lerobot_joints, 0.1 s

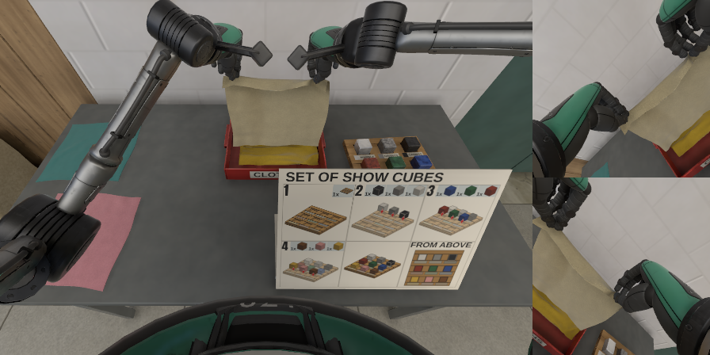R joints 102 47 -108 109 38 -52 71, 570 -109 311, 33 -2 -94, 91 25 32, 0, tips 16 40 123, 21 55 124, 4 53 125, -13 50 122, -27 52 109. L joints 40 19 -34 108 12 -78 24, 570 71 316, 34 1 -94, -91 25 -32, 0, tips 13 -41 124, 21 -49 125, 3 -50 126, -13 -47 122, -27 -49 109. Torso joints 392. Base. Head 0 54. Camera 79 0 621, 58 0 -82, 0 -100 0
{"right_j1.pos": 101.7, "right_j2.pos": 46.7, "right_j3.pos": -108.2, "right_j4.pos": 109.5, "right_j5.pos": 38.1, "right_j6.pos": -51.7, "right_j7.pos": 70.6, "right_grip.pos": 0, "right_thumb_x.pos": 16.3, "right_thumb_y.pos": 39.7, "right_thumb_z.pos": 123.1, "right_index_x.pos": 21.4, "right_index_y.pos": 54.8, "right_index_z.pos": 124.5, "right_middle_x.pos": 4.1, "right_middle_y.pos": 52.8, "right_middle_z.pos": 125.1, "right_ring_x.pos": -12.7, "right_ring_y.pos": 49.8, "right_ring_z.pos": 121.8, "right_little_x.pos": -27.2, "right_little_y.pos": 51.8, "right_little_z.pos": 109.3, "left_j1.pos": 39.6, "left_j2.pos": 19.1, "left_j3.pos": -33.8, "left_j4.pos": 107.6, "left_j5.pos": 12.3, "left_j6.pos": -78.0, "left_j7.pos": 24.3, "left_grip.pos": 0, "left_thumb_x.pos": 13.5, "left_thumb_y.pos": -41.3, "left_thumb_z.pos": 124.4, "left_index_x.pos": 21.1, "left_index_y.pos": -48.5, "left_index_z.pos": 125.1, "left_middle_x.pos": 3.4, "left_middle_y.pos": -49.7, "left_middle_z.pos": 125.5, "left_ring_x.pos": -12.8, "left_ring_y.pos": -47.2, "left_ring_z.pos": 121.7, "left_little_x.pos": -27.4, "left_little_y.pos": -49.2, "left_little_z.pos": 109.1, "t1.pos": 392.4, "forward.pos": 0.0, "left.pos": 0.0, "turn_left.pos": 0.0, "pan.pos": 0.0, "tilt.pos": 54.0}

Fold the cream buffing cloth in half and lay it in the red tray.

{"right_j1.pos": 101.7, "right_j2.pos": 46.8, "right_j3.pos": -108.2, "right_j4.pos": 109.5, "right_j5.pos": 38.1, "right_j6.pos": -51.7, "right_j7.pos": 70.6, "right_grip.pos": 0, "right_thumb_x.pos": 16.1, "right_thumb_y.pos": 43.2, "right_thumb_z.pos": 121.6, "right_index_x.pos": 20.4, "right_index_y.pos": 52.7, "right_index_z.pos": 123.8, "right_middle_x.pos": 4.2, "right_middle_y.pos": 52.3, "right_middle_z.pos": 124.0, "right_ring_x.pos": -12.7, "right_ring_y.pos": 50.2, "right_ring_z.pos": 121.9, "right_little_x.pos": -27.1, "right_little_y.pos": 52.3, "right_little_z.pos": 109.3, "left_j1.pos": 39.6, "left_j2.pos": 19.0, "left_j3.pos": -33.8, "left_j4.pos": 107.6, "left_j5.pos": 12.2, "left_j6.pos": -78.0, "left_j7.pos": 24.3, "left_grip.pos": 0, "left_thumb_x.pos": 15.5, "left_thumb_y.pos": -51.4, "left_thumb_z.pos": 121.0, "left_index_x.pos": 20.3, "left_index_y.pos": -44.7, "left_index_z.pos": 123.5, "left_middle_x.pos": 3.9, "left_middle_y.pos": -46.6, "left_middle_z.pos": 124.0, "left_ring_x.pos": -12.8, "left_ring_y.pos": -47.9, "left_ring_z.pos": 121.7, "left_little_x.pos": -27.2, "left_little_y.pos": -49.7, "left_little_z.pos": 109.0, "t1.pos": 392.4, "forward.pos": 0.0, "left.pos": 0.0, "turn_left.pos": 0.0, "pan.pos": -0.2, "tilt.pos": 53.9}
